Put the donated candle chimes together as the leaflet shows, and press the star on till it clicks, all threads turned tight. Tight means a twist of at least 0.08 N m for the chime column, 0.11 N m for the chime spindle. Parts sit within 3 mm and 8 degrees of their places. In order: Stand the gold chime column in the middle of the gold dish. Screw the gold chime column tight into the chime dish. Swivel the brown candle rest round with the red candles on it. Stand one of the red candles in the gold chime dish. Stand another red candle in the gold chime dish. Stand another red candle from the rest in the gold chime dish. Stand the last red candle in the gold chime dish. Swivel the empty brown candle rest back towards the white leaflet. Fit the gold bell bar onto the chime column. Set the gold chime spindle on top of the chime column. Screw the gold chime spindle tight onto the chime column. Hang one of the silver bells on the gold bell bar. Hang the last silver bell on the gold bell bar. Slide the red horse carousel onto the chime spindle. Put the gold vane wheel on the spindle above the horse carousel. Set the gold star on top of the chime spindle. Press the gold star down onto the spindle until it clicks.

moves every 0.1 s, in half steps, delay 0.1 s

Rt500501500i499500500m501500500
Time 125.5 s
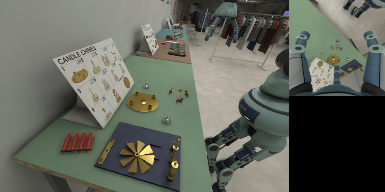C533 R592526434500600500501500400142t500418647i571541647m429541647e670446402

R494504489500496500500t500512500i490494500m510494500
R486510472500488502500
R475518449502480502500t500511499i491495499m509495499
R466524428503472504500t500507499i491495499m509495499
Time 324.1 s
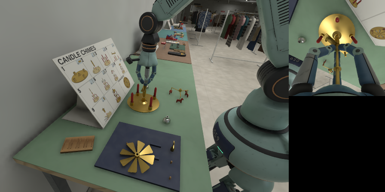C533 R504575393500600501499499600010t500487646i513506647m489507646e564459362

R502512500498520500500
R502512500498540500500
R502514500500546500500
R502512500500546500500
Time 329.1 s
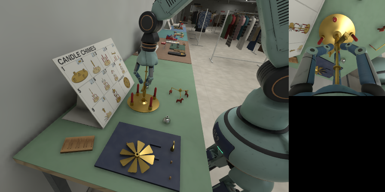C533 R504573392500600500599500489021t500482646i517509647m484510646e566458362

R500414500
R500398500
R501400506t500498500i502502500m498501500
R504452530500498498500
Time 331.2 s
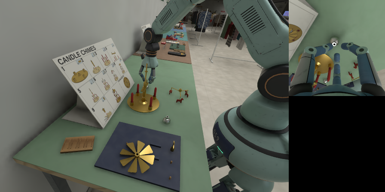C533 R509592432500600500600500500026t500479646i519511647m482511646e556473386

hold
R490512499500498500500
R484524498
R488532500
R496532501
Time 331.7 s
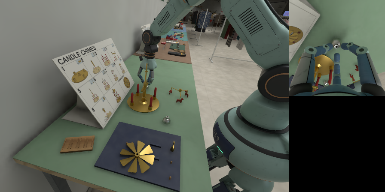C533 R507596432500600500600500501026t500479646i519511647m482511646e554476387

R500520500
hold
hold
Rt500505500i495497500m504498500
hold
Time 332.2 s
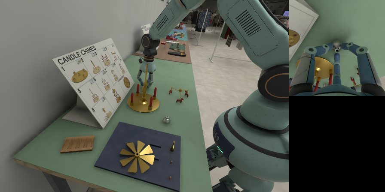C533 R507598432500600500600500501026t500479646i519511647m482511646e553478388

Rt500505500i495497500m504497500
Rt500505500i495497499m504497500
Rt500505500i495497499m504497500
Rt500499500i499500500m504498500
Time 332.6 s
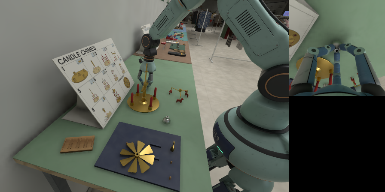C533 R507598432500600500600500501015t500485647i514508647m486508647e553477388

Rt500502499i496498498m503498498
Rt500505497i493496496m507496496
hold
hold
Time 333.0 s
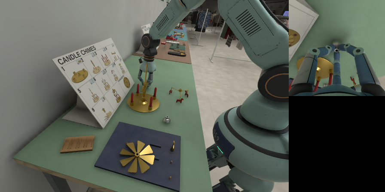C533 R507598432500600500600500501012t500487646i512507647m487507646e553477388

hold
hold
R500492500
R500478500
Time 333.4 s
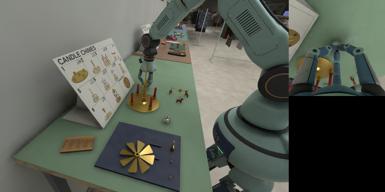C533 R507598432500600500600500501010t500488646i512507646m488507646e553477387

R499464496i494497497
R501452490500498500500t500505498i493496496m507496496
R500440470500496500500i492495496m508496496
R501430449500492500500t500507497i491495495m509495495
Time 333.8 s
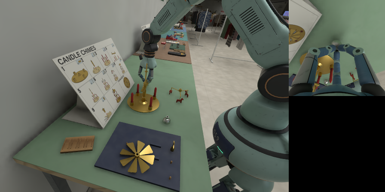C533 R507589430500600500600500502009t500488646i511506646m489506646e557471383

R501420433500490498500t500507496m510495494
R502414425500490498500t500508496i490494494
R503410423500488500500
R503412423500488500500
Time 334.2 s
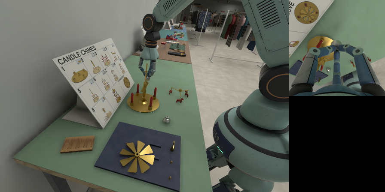C533 R507572416500600501600500509008t500488645i510506645m489506645e566460370

R502424427500490498500
R501446437500492498500
R501490462498494498500
R499530482
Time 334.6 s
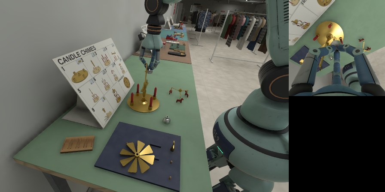C533 R508559403500600502599500516008t500488645i510506645m489506645e572455362

R497544496
R498538498
R500522500
R502508500
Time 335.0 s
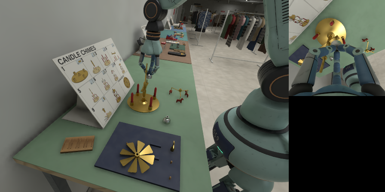C533 R508566400500600501599499517008t500488645i510506645m489506645e569456363

hold
hold
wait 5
R498500500i491494495m509494495
R495502505501500496500
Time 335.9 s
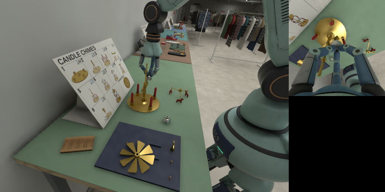C533 R508567400500600501599500517008t500488645i510506645m489506645e569456363

R491504507503500492500
R491504507501500492500
R493504505501500492500
R494504503
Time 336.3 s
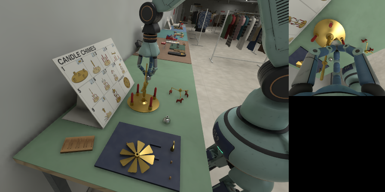C533 R506567402506600502598494517008t500488645i510506645m489506646e565459365

R496506501
R500506500
R502506500
R502506500
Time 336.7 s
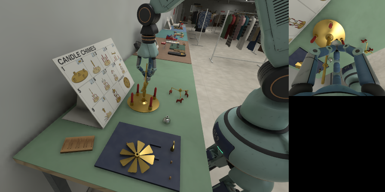C533 R506568402507600502598493517008t500488645i510506645m489506646e564459365

R500508500
R500510500
R500510500
R500510500
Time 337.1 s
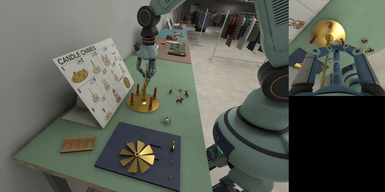C533 R506570402507600502598493517008t500488645i510506645m489506646e564460365

R500510500
R500510500
R500510500
R500510500
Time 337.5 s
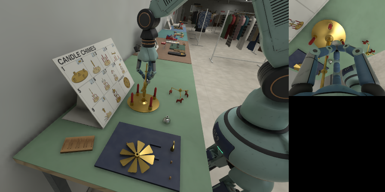C533 R506573402507600502598493517008t500488645i510506645m489506646e563461366

R500510500
R500500500
hold
hold
hold
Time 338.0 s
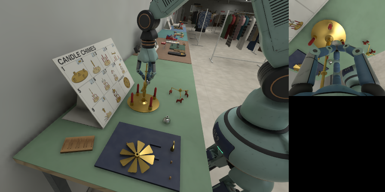C533 R506573402507600502598493517008t500488645i510505645m489506645e563461366

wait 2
Ri492495496m508495495
Rt500503498i496498498m504498498
Rt500499500i501500500m499500500
Rt500497500i502501500m498501500
Rt500495500i504502500m496502500
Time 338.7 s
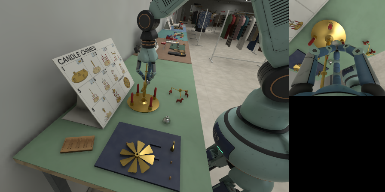C533 R506573402507600502598493517011t500487646i511506646m487506646e563461366

hold
R500498500t500497500i503502500
Rt500498501i503502501m498502501
Rt500498501
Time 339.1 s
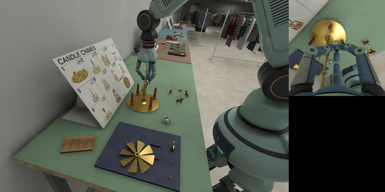C533 R506573402507600502598493517018t500483646i515508646m485508646e563461366

Rt500498501i502502501
Rm499501500
Rt500499500i501501500
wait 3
R500482500
R500458500
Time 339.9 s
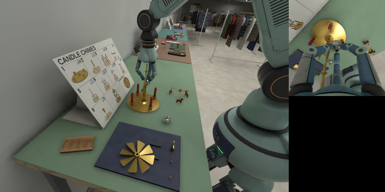C533 R506572402507600502598493517023t500480646i517510647m483510646e563460366

R500434500
R500416500500500498500
R500400500
R501396496500498498500t500499500i501501500m499501500
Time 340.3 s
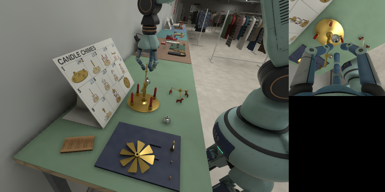C533 R506557402507600502598493517023t500480646i517510647m483510646e568457363

R511432478498488500500
R522486458498474500500t500499500
R534536441498464500500
R540566426496458503500
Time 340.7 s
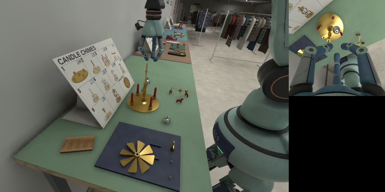C533 R510549394506600502594493533025t500479646i518511647m482511646e577452357

R543578421494454503500
R545580421496454503500
R545580421496454503500
R543580421496454503500
